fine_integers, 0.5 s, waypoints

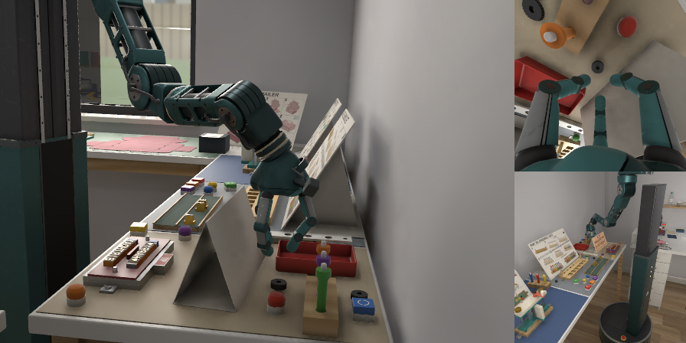R 563 -196 80, -2 0 -100, -95 -32 1, 36, tips 0 -26 152, 23 13 153, -23 13 152. Base. Camera 801 -990 372, -32 92 -20, 94 34 4
56272,-19589,7981,25486,-18241,-207,3562,0,-2602,15250,2271,1311,15262,-2260,1305,15205,0,0,0

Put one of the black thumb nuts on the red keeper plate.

57162,-19626,5538,25571,-18307,5,3613,0,-2600,15254,2306,1335,15224,-2304,1284,15215,-2,0,-2
